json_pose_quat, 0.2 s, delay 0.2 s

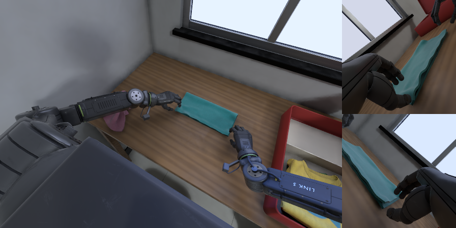R 480 -47 40, 50 24 -83, 74 38 56, 27, tips 13 20 105, 18 59 105, 3 60 105, -11 60 102, -23 62 92. L 490 232 45, 36 -34 -87, -63 60 -50, 28, tips 12 -19 105, 18 -59 105, 3 -60 105, -11 -60 102, -23 -61 92. Base. Head 30 56. Camera 114 36 617, 48 28 -83, 50 -87 0
{"right": {"position": [0.480, -0.047, 0.040], "rotation": [0.158, 0.499, 0.816, 0.246], "gripper": 0.027, "thumb": [0.013, 0.020, 0.105], "index": [0.018, 0.059, 0.105], "middle": [0.003, 0.060, 0.105], "ring": [-0.011, 0.060, 0.102], "little": [-0.023, 0.062, 0.092]}, "left": {"position": [0.490, 0.232, 0.045], "rotation": [0.099, -0.381, 0.888, -0.237], "gripper": 0.028, "thumb": [0.012, -0.019, 0.105], "index": [0.018, -0.059, 0.105], "middle": [0.003, -0.060, 0.105], "ring": [-0.011, -0.060, 0.102], "little": [-0.023, -0.061, 0.092]}, "base": [0.000, 0.000, 0.000], "head": [0.525, 0.977]}

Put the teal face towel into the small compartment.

{"right": {"position": [0.490, -0.037, 0.074], "rotation": [0.106, 0.396, 0.893, 0.184], "gripper": 0.036, "thumb": [0.013, 0.016, 0.105], "index": [0.018, 0.063, 0.105], "middle": [0.003, 0.063, 0.105], "ring": [-0.011, 0.063, 0.102], "little": [-0.023, 0.066, 0.092]}, "left": {"position": [0.480, 0.250, 0.084], "rotation": [0.045, -0.438, 0.877, -0.189], "gripper": 0.036, "thumb": [0.012, -0.015, 0.105], "index": [0.018, -0.064, 0.105], "middle": [0.003, -0.064, 0.105], "ring": [-0.011, -0.064, 0.102], "little": [-0.023, -0.066, 0.092]}}
